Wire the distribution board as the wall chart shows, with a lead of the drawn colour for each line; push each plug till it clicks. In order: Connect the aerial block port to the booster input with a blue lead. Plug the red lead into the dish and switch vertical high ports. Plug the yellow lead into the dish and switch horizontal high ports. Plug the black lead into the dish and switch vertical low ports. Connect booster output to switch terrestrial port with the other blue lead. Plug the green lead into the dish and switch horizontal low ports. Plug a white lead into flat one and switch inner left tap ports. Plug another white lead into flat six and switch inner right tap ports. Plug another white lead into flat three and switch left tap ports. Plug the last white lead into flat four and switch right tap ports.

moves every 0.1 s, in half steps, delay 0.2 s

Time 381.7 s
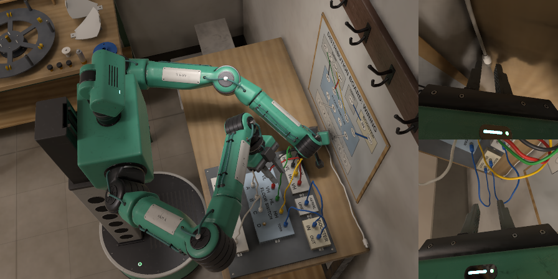C560 R528812395552575460561500580032e478762327 L577881472533571562406533513023e488814492

hold
hold
L498498502500502496500
L500502502499502492500
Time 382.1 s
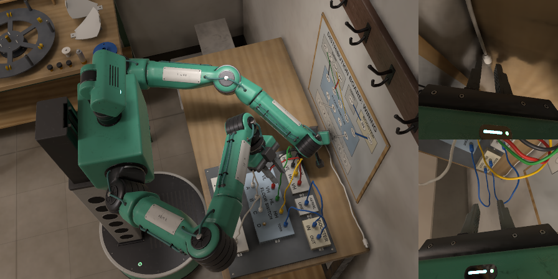C560 R528812395552575460561500580032e478762327 L578881473533571562406533513023e488813492

L500504502499502492500
L498506502499502494500
hold
hold
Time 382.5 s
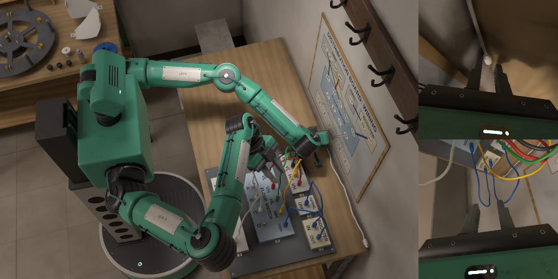C560 R528812395552575460561500580032e478762327 L578881473538570561408538514023e488813494

L498500502
hold
L496502502
hold
L494502501500500502500
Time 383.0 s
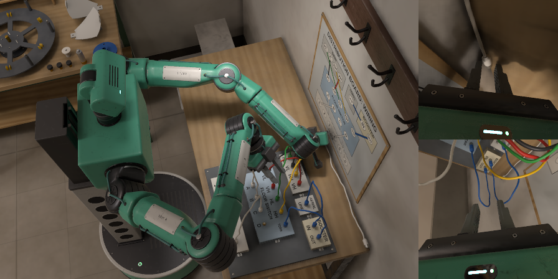C560 R528812395552575460561500580032e478762327 L578882473538570561409538514023e488813495

L492502501500500504500
L492502499501500506500
L492502499501500508500
L490504499499500508500
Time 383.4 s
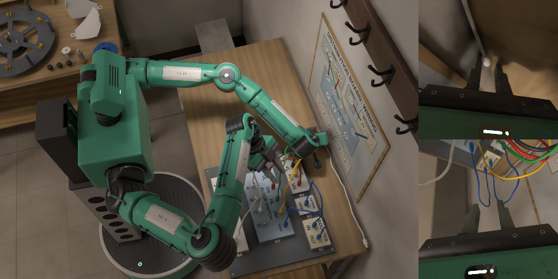C560 R528812395552575460561500580032e478762327 L577882472538570561408537514023e488813495

L490504499499500508500
L490504497501500510500
L490504497501500510500
L488504497501500510500
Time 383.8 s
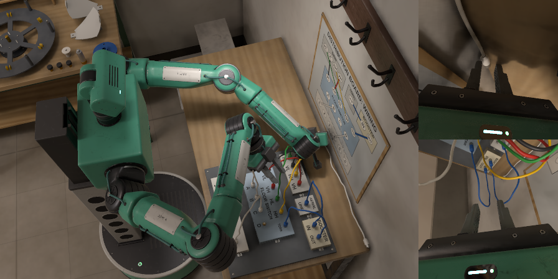C560 R528812395552575460561500580032e478762327 L576882472534571561407533514024e488814494

L490504499501500512500
L490504499501500512500
L490504499499500510500
L490506499499500508500
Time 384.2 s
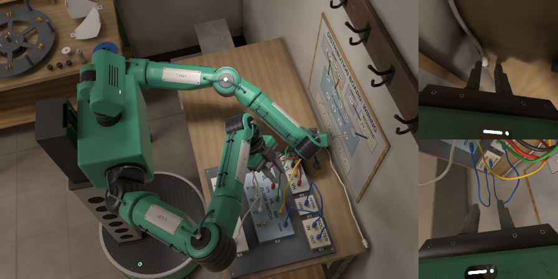C560 R528812395552575460561500580032e478762327 L575882471529572563404526514023e488815491

L494504501
L496502502500500504500
hold
hold
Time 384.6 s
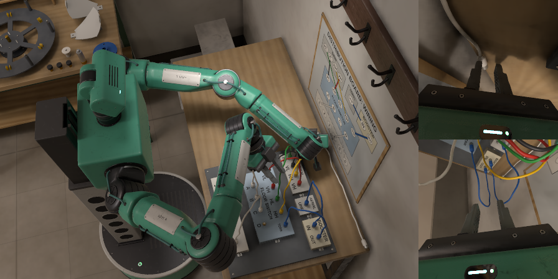C560 R528812395552575460561500580032e478762327 L574882471525574563403521514023e487816489

hold
L496494504500502498503
L495490506498504496500
L505490509499502492500
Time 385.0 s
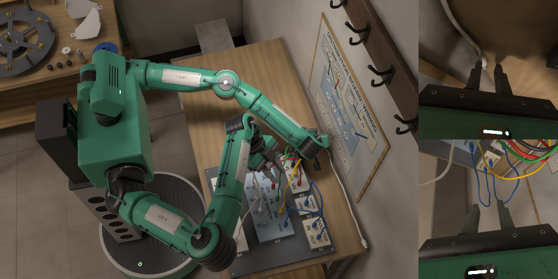C560 R528812395552575460561500580032e478762327 L574882471525574563403520514023e487816489

L513496507499500490500
L512504505499500494500
L504508504
L500510504
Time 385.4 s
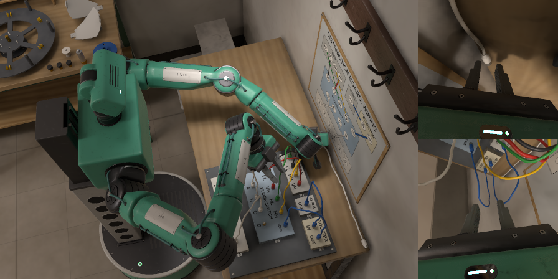C560 R528812395552575460561500580032e478762327 L576881472530573562405526516026e488815491

L496510502
L492504499500500504500
L488502497499500508500
L484502494501500510500
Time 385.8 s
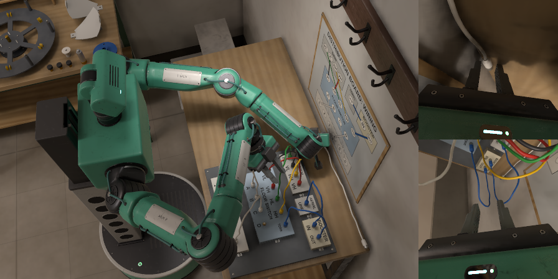C560 R528812395552575460561500580032e478762327 L577883472530573562405526516026e488816491

L482502494501500510500
L482504494501500508500
L486504497499500506500
L488504497
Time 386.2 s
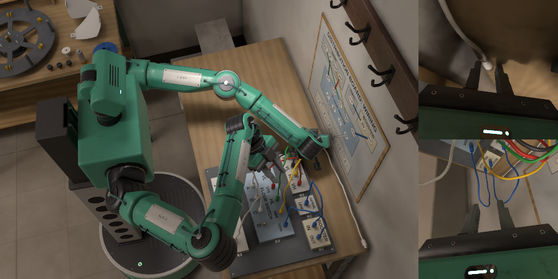C560 R528812395552575460561500580032e478762327 L575884471525574563403520516026e487817489

hold
hold
hold
R498498502500500500528 L492502499498498502474
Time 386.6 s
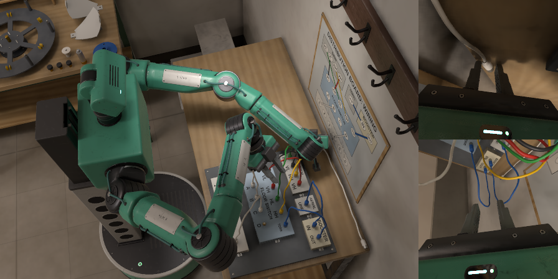C560 R528812395552575460561500580032e478762327 L574884471524574563403518517025e487817488

hold
hold
L496500502500500500500
R497498506 L496498502
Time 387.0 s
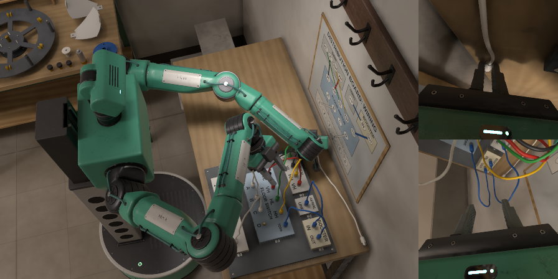C560 R528812395552575460561500580059e478762327 L573884471523574563403517516013e487817488

R504500524 L493488505500500502500
R512504543500502500500 L489476511500500504500
R516506558500504500500 L483476530500498504500
R518506562500504500500 L475484548500496502500
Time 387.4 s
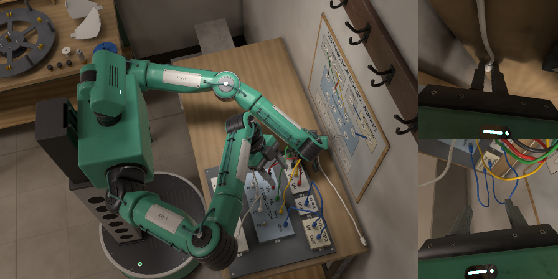C560 R529812397552575460561500579060e479762329 L573883470523574563403516516013e487817489

R518506564500504498500 L470492563500494500500e505474569
R518506564500504498500e527490569 L465496571500492500500e501474572
R518506564e517476576 L463500575498492502500e499482574
R518506564500502500500e512476578 L460500576498490504500
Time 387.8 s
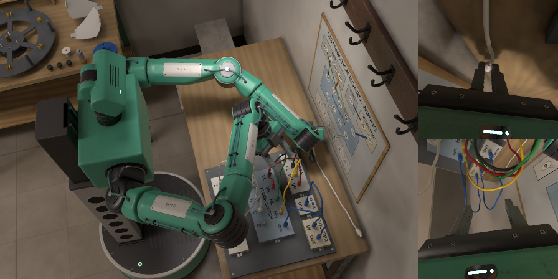C560 R534814412551575458564500577060e487759346 L568880482520574564402515513013e489809506

R520506566500504500500e519494576 L460498576500488502500
R520506564500504500500e523506573 L461496575500488502500
R520508564500504500500e523512571 L459496572500488504500
R520508564500504498500e519514570 L459496572500488504500
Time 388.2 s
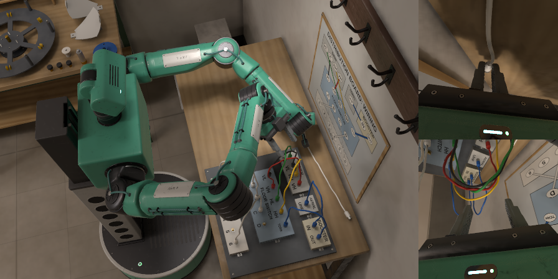C560 R538816424549575457566500576060e489756359 L560880496515575564401514506013e487806519

R518510562e517516570 L459496572500486502500
R518512560500502500500e515518568 L457494570500486502500
R517520556500504500500 L453494568500486502500
R515530552 L451496568500486502500
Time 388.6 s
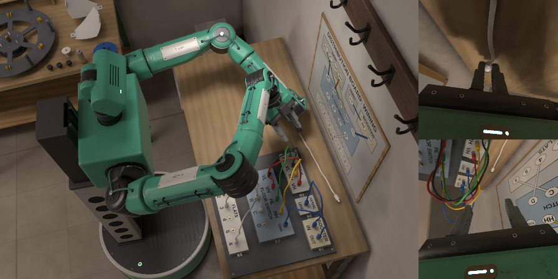C560 R543818439548575455568500574060e493758374 L552880513507576565401512497013e483803535

R514536546500502498500 L449494565500484504500
R512542541 L448492563500482504500
R510548537502502500500 L446494561500482504500e473492548
R511552533502502500500 L446494559500482504500
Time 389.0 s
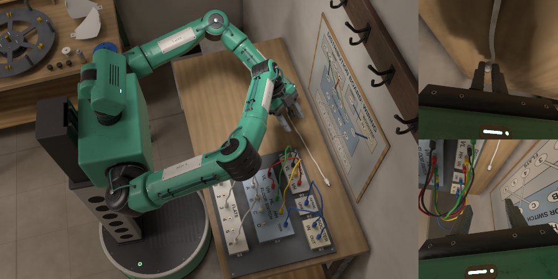C560 R547825451547575454570501572060e496764388 L541879528499576565402510486013e477801549

R511554531 L444494557500482504500
R509556529500502498500 L440494554500482504500
R507556529e506540545 L435494548500482502500
R507556529500502500500e504540545 L428494539500480504500
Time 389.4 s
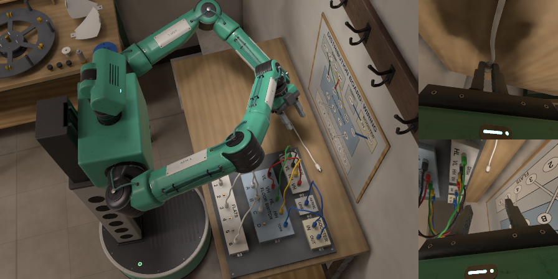C560 R550837459546575453571500571060e499772397 L529879542488577563404507472013e470799561

R507554529e504546545 L422492533500480504500
R509554529e504552543 L423492529500480504500e464496541
R509556529502502498500e506560539 L423494525500478504500e464498535
R509556529 L422494518499474506500e465502533
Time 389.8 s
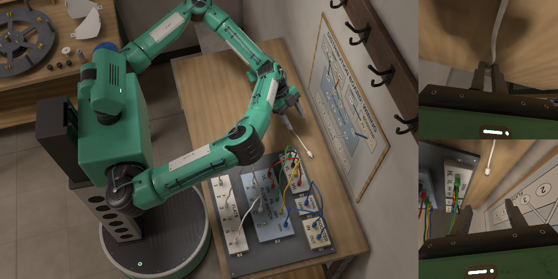C560 R552849466545575452572501569060e500780407 L514878551477577560409505459013e460798573

R507556527500500500500 L421496506499472506500e467504529
R508552523500500500500 L422494498499472506500
R506548519500502500500 L430494495500478504500
R505544515 L438496494500484504500
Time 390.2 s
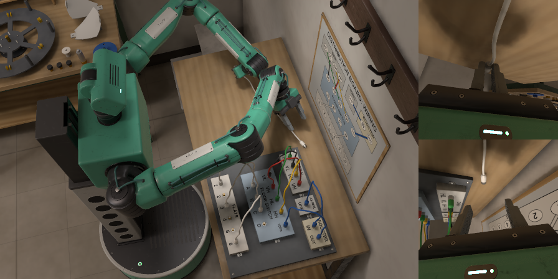C560 R554862473545575452573500569060e500792415 L496877556464576554418502442013e451798581

R501538510 L450496495
R500530504 L462496494
R500516500 L478496496500498500500
hold
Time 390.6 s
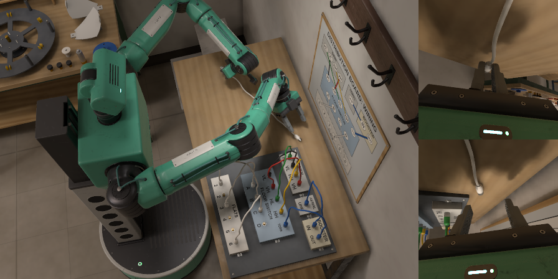C560 R556873477544575451573501568060e499801421 L483877555455575548426500433013e444799586

L498498498
hold
hold
hold
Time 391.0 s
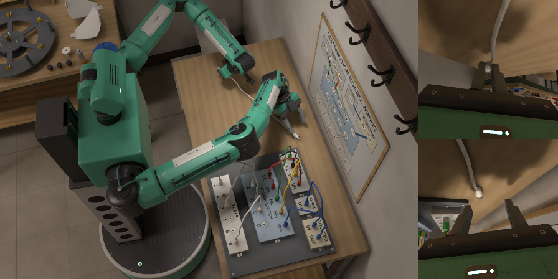C560 R556875477545575452573500568060e499803422 L480877555455575548427499432013e443799587

R496496496
R497496492 L499498494
hold
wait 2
R496512483500502498468
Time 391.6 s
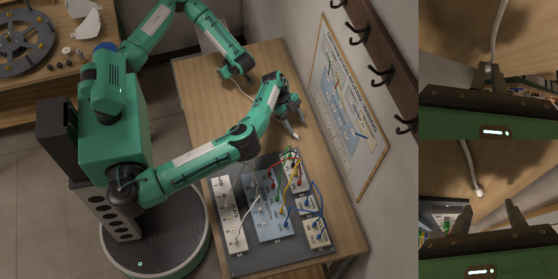C560 R556875477545575452573500568060e500802421 L480877554455575548427499432013e443799587

R493528471502506498500
R495534473 L498496498
R496532483e502518500
R497526492e499516512
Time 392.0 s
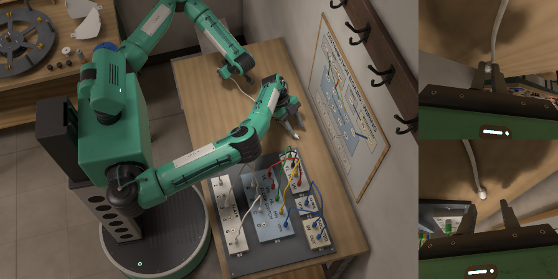C560 R555878474544575451575499566033e501803418 L480877554455575548427499432013e443799587

R498520498
R498512498 L498498498
hold
hold
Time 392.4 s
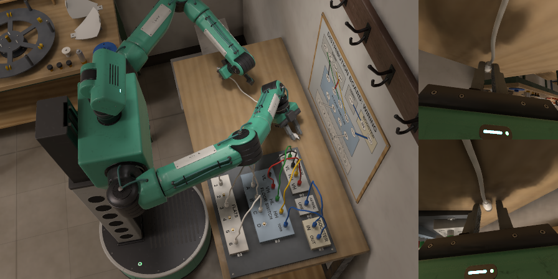C560 R555885472544575451575499566028e501806418 L480877554455575548427499432013e443799587

hold
R498502498500500500472
hold
hold
hold
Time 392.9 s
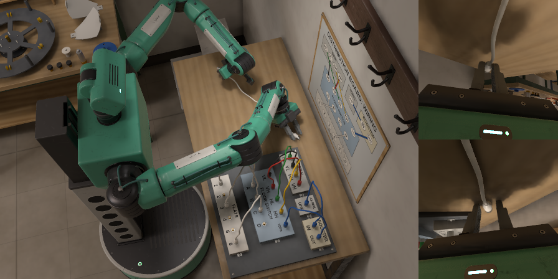C560 R555884472544575451575499566026e501806418 L480877554455575548427499432013e443799587

R498494498506500505500 L500490498496500496500
R498480498511500511500 L498476498489500489500
R498458496517500514500 L498462498485500485500
R497438494519500514500 L496454496483500484500e458484522
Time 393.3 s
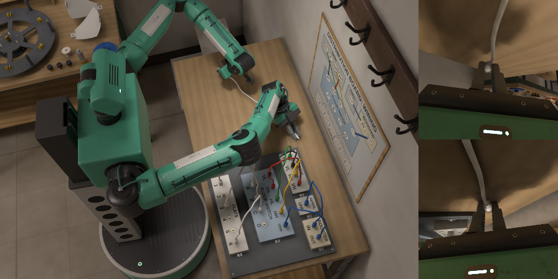C560 R555884472543577452575500566013e501806418 L480876554456576547427500432013e442799588

R495424489519502514500 L497450492483500484500e458482520
R495414487517502514500 L499448490485500486500e460486518
R493408485519500514500 L499440488485500486500e462486514
R492406483521500516500 L500430482484500482500e460486514
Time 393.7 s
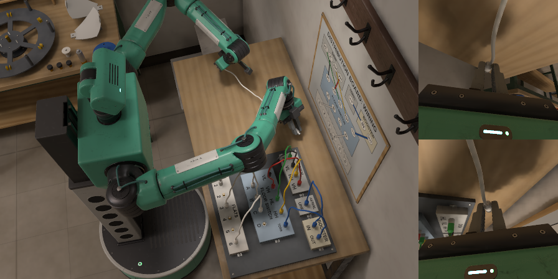C560 R555872471534586462575499566013e504798408 L480867554466586537427500432013e432795593

R488406477523502516500 L499422472482498480500e461480512
R485412470523502516500 L500416462480498480500
R484416462525502514500 L501416450482498478500
R482418454525504514500e498474421 L502418442482498478500
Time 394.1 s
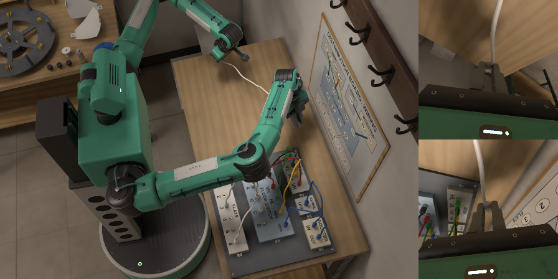C560 R553852468523594476576497565013e505788395 L480852550478594525427501432013e422791596

R479420448525504514500e494474421 L500420436482498480500
R475422447525504514500 L501422432484496480500
R473428443525506512500 L501428426484496478500
R474438435525506512500 L502438420482496478500
